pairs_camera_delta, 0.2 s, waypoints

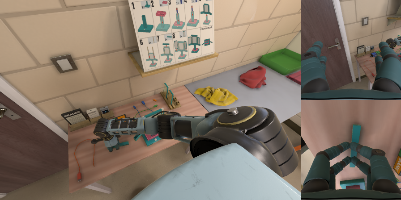R -209 267 731, 3 64 77, -29 -73 62, 0, tips 19 -9 129, 19 5 128, -19 7 128, -19 -6 129. L -509 287 147, -11 -71 70, 98 3 19, 112, tips 19 66 131, 19 -66 131, -19 -66 131, -19 66 131. Base. Head -39 50. Camera 776, 0 -65 -76

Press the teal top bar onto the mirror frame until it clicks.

R: position x=+1 y=-2 z=+1 rotation rx=-0.1 ry=-0.5 rz=+0.4 grip=+14 thumb thumb_x=+0 thumb_y=-12 thumb_z=+2 index index_x=+0 index_y=+14 index_z=+3 middle middle_x=+0 middle_y=+12 middle_z=+2 ring ring_x=+0 ring_y=-12 ring_z=+2 | L: position x=+0 y=+0 z=+0 rotation rx=+0.0 ry=-0.1 rz=+0.1 | base forward=+0 left=+0 turn_left=+0.0 | head pan=+0.5 tilt=+0.0
